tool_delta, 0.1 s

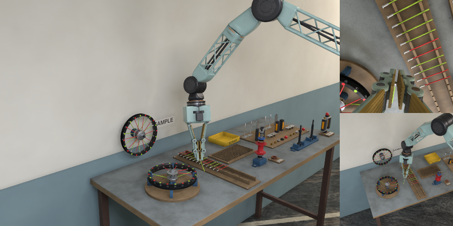R 137 648 1503, 5 97 -26, 99 -1 17, 5. Base. Camera 733, 0 28 96, 100 0 0

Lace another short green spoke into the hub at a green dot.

R517493494515495541495 B500500500
